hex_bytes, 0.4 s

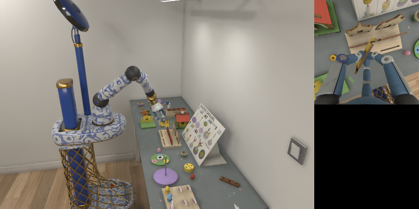R 42 817 1627, 42 90 -15, -57 12 -81, 2, tips 0 -13 147, 5 4 146, -6 4 145. Base. Camera 953, 0 39 92, 100 1 0

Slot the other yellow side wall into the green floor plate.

56367871B95F782496FFF800800800800800800800800800800800800
